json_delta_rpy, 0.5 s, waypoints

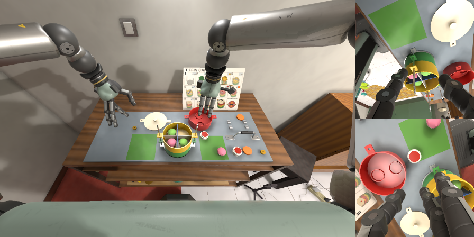R 536 -139 271, -6 -1 -100, -95 31 6, 21, tips 0 -24 153, 23 39 158, 0 15 157, -23 39 158. L 509 237 282, -10 -36 -93, 90 -42 6, 45, tips 0 44 145, 23 -92 137, 0 -18 157, -23 -92 137. Base. Head 0 52. Camera 131 1 701, 61 0 -79, 0 -100 0

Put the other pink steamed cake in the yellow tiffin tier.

{"right": {"position": {"x": -30.1, "y": -50.0, "z": 0.0}, "rotation": {"roll": -2.4, "pitch": -1.6, "yaw": -41.4}, "grip": 0.18, "thumb": {"thumb_x": 0.0, "thumb_y": -3.2, "thumb_z": -1.9}, "index": {"index_x": 0.0, "index_y": 2.9, "index_z": -0.1}, "middle": {"middle_x": 0.0, "middle_y": 0.1, "middle_z": 0.0}, "ring": {"ring_x": 0.0, "ring_y": 3.1, "ring_z": -0.1}}, "left": {"position": {"x": -0.1, "y": 0.2, "z": -0.2}, "thumb": {"thumb_x": 0.0, "thumb_y": 0.3, "thumb_z": 0.2}, "index": {"index_x": 0.0, "index_y": 0.2, "index_z": 0.0}, "middle": {"middle_x": 0.0, "middle_y": -0.4, "middle_z": 0.2}, "ring": {"ring_x": 0.0, "ring_y": 0.4, "ring_z": 0.7}}, "head": {"pan": 0.1, "tilt": 0.0}}
